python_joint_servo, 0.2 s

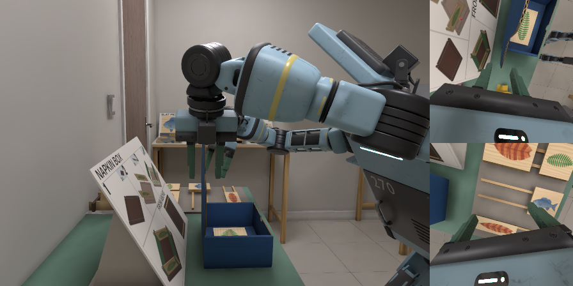R joints 97 56 -49 101 -104 94 14, 572 -334 119, 32 14 -94, 39 -92 0, 109. L joints 136 15 -87 41 -71 101 -64, 657 153 239, -2 -25 -97, -100 7 0, 40. Torso joints 371. Base. Camera 723 748 387, -14 -98 -15, -99 14 1
right.servo_j([1.701, 0.982, -0.850, 1.768, -1.811, 1.648, 0.253])
right.gripper.move(0.109)
left.servo_j([2.382, 0.265, -1.524, 0.709, -1.238, 1.760, -1.123])
left.gripper.move(0.040)
torso.move(0.371)
base.move(0.000, 0.000, 0.000)

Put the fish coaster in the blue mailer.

right.servo_j([1.701, 1.008, -0.844, 1.693, -1.856, 1.643, 0.312])
left.servo_j([2.382, 0.264, -1.525, 0.707, -1.238, 1.760, -1.124])
